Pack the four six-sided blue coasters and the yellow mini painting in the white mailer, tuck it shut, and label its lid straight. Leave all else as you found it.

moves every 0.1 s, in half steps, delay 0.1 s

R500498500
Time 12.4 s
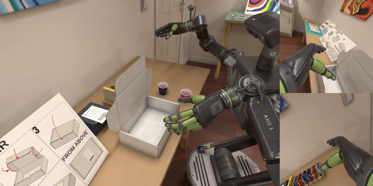C537 R524593511417539460456500590096t515488623i521606624m504606625r487607622l472604602e608626552 L520599353421544541548503588096t515512623i521394624m504394625r487393622l472396602e584618293

R500496500 L500496500
R500488500e500490500 L500488500e500490500
R500478500e502478501 L500478500e500478500
R500468500e502468501 L500470500e503468499
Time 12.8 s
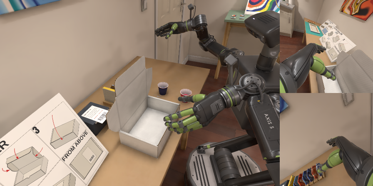C537 R524591511417539460456500590096t515488623i521606624m504606625r487607622l472604602e608625552 L520597353421544542548503588096t515512623i521394624m504394625r487393622l472396602e584617293

R498462499e492468499 L500462500e498464499
R500452500e488464497 L499452497e495462502
R498454499e492460499 L498454499e495460502
R501462498e498464499 L500462500e497464501
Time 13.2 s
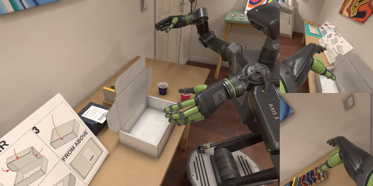C537 R524582511417539460456500590096t515488623i521606624m504606625r487607622l472604602e606618552 L520588353421544542548503588096t515512623i521394624m504394625r487393622l472396602e583610293

R501462498e500462500 L500460500e500462500
R500464500e502464501 L500464500e501464498
R500460500e498464499 L501460498e500464500
R501460498e500460500 L500460500e500460500
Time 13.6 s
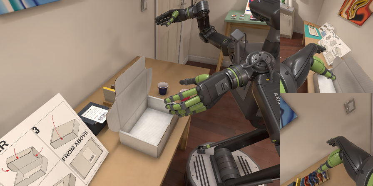C537 R524574511417540460456500590096t515488623i521606624m504606625r487607622l472604602e606610552 L520580353421545541548503588096t515512623i521394624m504394625r487393622l472396602e583601293

R500460500e502460501 L500462500e501462498
R500460500e502460501 L501460498e500460500
R500456500e502456501 L501456498e503458499
R501460498e502460501 L500462500e500462500
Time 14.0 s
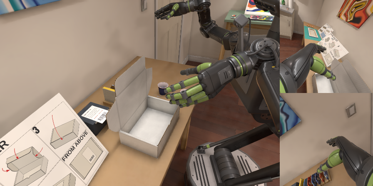C537 R524565511417539460456500590096t515488623i521606624m504606625r487607622l472604602e606601552 L520571353421544541548503588096t515512623i521394624m504394625r487393622l472396602e583593293

R503460499e500464500 L502462501e500462500
R500458500e500460500 L502458501e500458500
R500456500e502458501 L501456498e500458500
R502454501e500456500 L501454498e500456500
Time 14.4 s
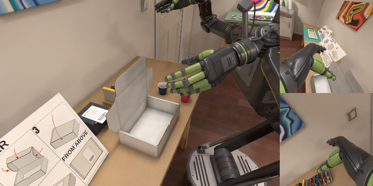C537 R524556511417539460456500590096t515488623i521606624m504606625r487607622l472604602e606592552 L520562353421544541548503588096t515512623i521394624m504394625r487393622l472396602e583584293

R503454499e500454500 L500454500e500454500
R501458498e502458501 L502458501e503456499
R500458500e500460500 L503458499e500460500
R502456501e500458500 L503456499e500458500
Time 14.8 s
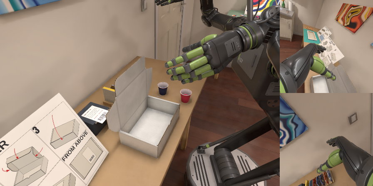C537 R524547511417540460456500590096t515488623i521606624m504606625r487607622l472604602e606582552 L520553353421545541548503588096t515512623i521394624m504394625r487393622l472396602e583574293

R503456499e502458501 L500458500e500458500
R503462499e510456502 L500462500e503460499
R501470498e517458505 L503470499e508462497
R503480499e510472502 L504480500e505476498
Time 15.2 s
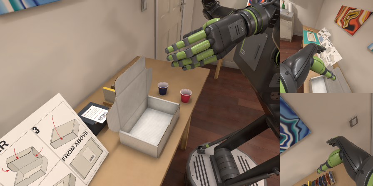C537 R524538511417540460457500590096t515488623i521606624m504606625r487607622l472604602e607573552 L520544353421544541548503588096t515512623i521394624m504394625r487393622l472396602e583565293

R503488499e502490501 Le503490499
L503496499
hold
hold
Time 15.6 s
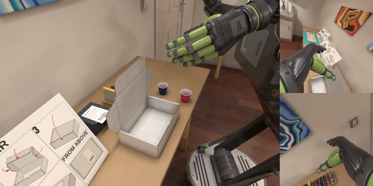C537 R524537511417540460456500590096t515488623i521606624m504606625r487607622l472604602e608569552 L520543353421545541548503588096t515512623i521394624m504394625r487393622l472396602e584562293

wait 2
Ri501500500m501500500r500484501l500495502
Ri502500500r500456492l502471507
Ri502500500m502500500r502438465l506442491
Rr503453448l507442463
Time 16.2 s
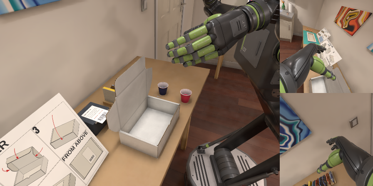C537 R524537511417539460456500590096t515488623i522605624m505606625r487574619l473585608e608570552 L520543353421544541548503588096t515512623i521394624m504394625r487393622l472396602e584562293

Rr502479458l505468455
Rl501493470
Rl500501487
R502500501t500503501i501496501m500496500r500501496 Lt500497501i500503501m500504500r500504500l500502501
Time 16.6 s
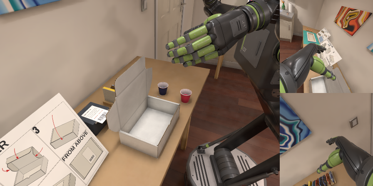C537 R524537511417539460456500590096t515488623i523606624m506606625r490539570l478539564e608570552 L520543353421544541548503588096t515512623i521394624m504394625r487393622l472396602e584562293

R497516507491492490500t500512501i500485501m500488500 L499502497494504500500t500489501i500512501m500512500r500512500l500509505
R490534513478484479500m500488500l500500499 L498508495486510497500t500488501m500512500r500512500l500508504
R486544518468480472500t500512500i500489500m500488500 L494512493479514494500t500488500i500511500m500512500r500512500l501507503
R486550518460478471500t500511500i500489500m500488500 L492514493474518494500t500489500i500511500m500512500r500512500l501511503
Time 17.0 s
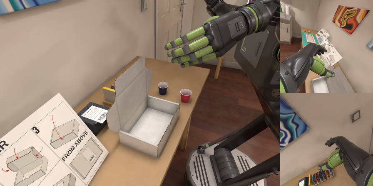C537 R522542512425543449450515585079t515499624i523591625m506595625r490540567l479539560e612569553 L519544352424549542552509585080t515501625i521406626m504405625r488405622l472405607e586562292

R483552515449480471500t500513500i500488500m500488500 L490518492472520495500t500488500i500512500m500512500r500512500l500513502
R480552512438486471500t500513500i500489500m500488500 L489518489470520495500t500487500i500511500m500512500r500512500l499511500
R479554509431490473500t500511500i500488500m500488500 L489518489471518493500t500489500i500510500m500511500r500510500
R477556508426496475500t500510500i500488500m500488500 L488520491471518493500i500504500m500502500r500505500l500502499
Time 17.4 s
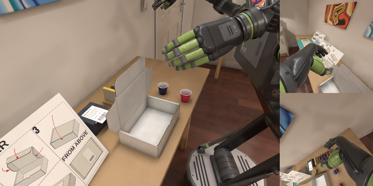C537 R519554514442530424448558563050t515514624i523578626m506580625r490540566l478539560e622565554 L517549351432562541565523572051t515486625i521420626m504420625r488420622l473421610e593563289

R477556508421502477500t500509500i500488500m500488500 L488518493470520495500t500501500i500503500m500502500r500502500l500502500
R477556508418508479500t500510500i500494500m500495500 L490518492470520495500t500496499i500505499m500502499r500502500
R478556506417516480500t500508500i500497500m500495500 L490518492471520493500t501480496i500513498m500508499
R481554505417522480500t500504500m500497500 L488518493472520493500t500496500i500502500m500501500
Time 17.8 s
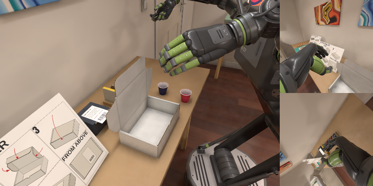C537 R513565516441490420462591517026t515525625i523565626m506568625r490540566l478539560e627560554 L515554349442574534576534555040t515481624i521427625m504425625r488424622l472423609e597564288

R481552505420528479500i500498499m500498499 L488520491472520493500t500504501i500496501m500499501
R480550503422534480500t501508498i500495499m500495499r500500498l501501498 L490520492471520493500
R480550503424540479500t500501500i501500500m500499500r500500499l501500500 L490518492470520495500i500497500
R477548504428544476500i500501500 L490520494470520495500
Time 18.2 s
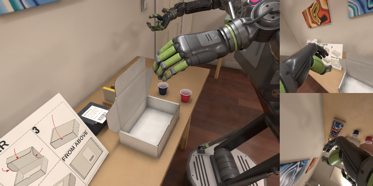C537 R507575519421460453473591468016t516531624i523562625m506563625r490540565l479539559e628560554 L512559347451583526585540534039t515480624i521426626m504425626r488425622l472423609e597564288

R473548502432548471500r500500501l500500501 L490520494471520493500
R469546503435550468500i500501500 L490518494472520493500
R473536502449540471500 L491514494478516496500
R481524499466526476500 L495510496484510498500
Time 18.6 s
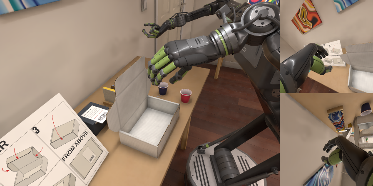C537 R500587522405469504473572436020t515529624i524564625m506564625r490540566l479539560e624566554 L510564345458590514591540512040t515481624i521426625m504425626r488425622l472423609e596565288

R484518498475520477500 L499508497486508497500
R484516498476518478500 L499508497488508497500
R481520499473522476500 L497506497488508497500
R470528501463528464500 L497508497488508497500
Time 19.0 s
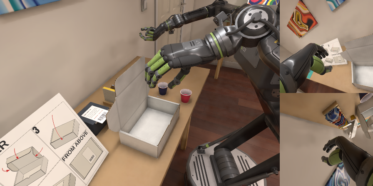C537 R496593523404488524474562426020t515529624i524564625m506564625r490540566l479539560e619570554 L508566345461592507592539502040t515481624i521426625m504425626r488425622l472423609e594565289

R459538501453532449500 L498506499488508497500
R458540498453530440500 L498504499492506499500
R461538495452526436500
R465536495450520435500
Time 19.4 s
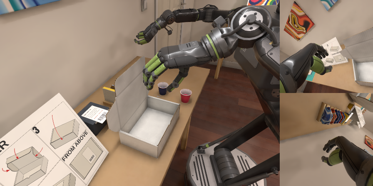C537 R487603523416536541477545414020t515529624i524564625m506564625r490540566l479539560e604577551 L508568344463593502593537494040t515481624i521426625m504425626r488425622l472423609e593566289

R470534495450516437500
R477530493451514440500
R481528493451512444500
R485526494452512453500
